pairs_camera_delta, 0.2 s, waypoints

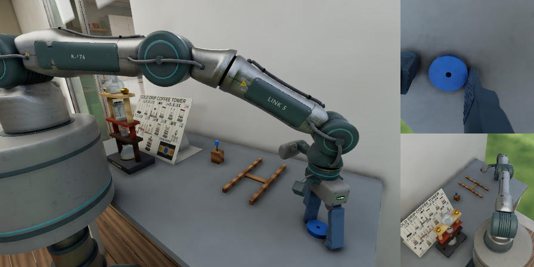R 290 224 528, 6 91 41, -16 -39 90, 66. Base. Camera 423, -7 -94 -34

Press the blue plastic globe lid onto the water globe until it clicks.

position x=-1 y=+1 z=+1 | base forward=+0 left=+0 turn_left=+0.0
